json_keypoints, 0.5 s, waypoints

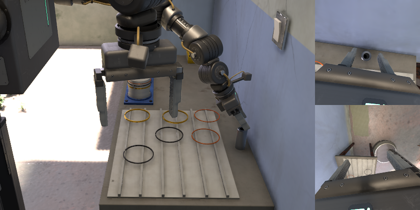R 418 -403 408, 0 0 -100, -97 -26 0, 110. L 748 89 104, 57 -4 -82, -7 -100 0, 62. Base. Camera 441 -913 700, 1 88 -47, 100 0 2
{"right": {"points": [417.5, -402.4, 528.5, 480.3, -385.5, 408.5, 354.8, -419.6, 408.5]}, "left": {"points": [679.6, 93.5, 202.0, 745.5, 48.1, 103.6, 751.1, 129.9, 103.8]}, "base": [0.0, 0.0, 0.000]}

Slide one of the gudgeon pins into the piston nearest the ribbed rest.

{"right": {"points": [417.3, -401.9, 528.6, 480.1, -385.1, 408.6, 354.6, -419.2, 408.6]}, "left": {"points": [679.0, 93.0, 157.0, 745.1, 50.6, 58.7, 750.3, 126.3, 58.8]}, "base": [-0.2, 0.0, 0.000]}
